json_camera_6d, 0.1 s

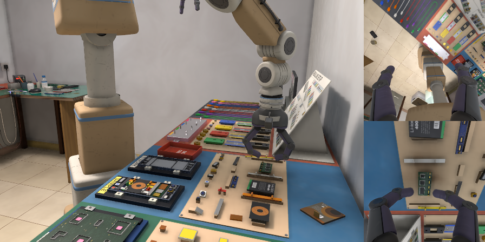R 235 106 802, 1 96 27, -93 -9 35, 36, tips 0 -29 131, 0 24 130. L 29 -465 1196, 0 97 26, 42 23 -88, 126, tips 0 75 146, 0 -74 147. Base. Camera 1145, 0 -97 -26
{"right": {"position": [0.235, 0.106, 0.802], "rotation": [-0.357, 0.250, -0.900, -0.934, -0.090, 0.345], "gripper": 0.036, "thumb": [0.000, -0.029, 0.131], "index": [0.000, 0.024, 0.130]}, "left": {"position": [0.029, -0.465, 1.196], "rotation": [0.906, -0.107, 0.408, 0.422, 0.234, -0.876], "gripper": 0.126, "thumb": [0.000, 0.075, 0.146], "index": [0.000, -0.074, 0.147]}, "base": [0.000, 0.000, 0.000]}

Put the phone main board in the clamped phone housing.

{"right": {"position": [0.235, 0.106, 0.802], "rotation": [-0.359, 0.250, -0.899, -0.933, -0.090, 0.348], "gripper": 0.036, "thumb": [0.000, -0.029, 0.131], "index": [0.000, 0.024, 0.130]}, "left": {"position": [0.029, -0.464, 1.196], "rotation": [0.906, -0.108, 0.408, 0.422, 0.233, -0.876], "gripper": 0.126, "thumb": [0.000, 0.075, 0.146], "index": [0.000, -0.074, 0.147]}, "base": [0.000, 0.000, 0.000]}
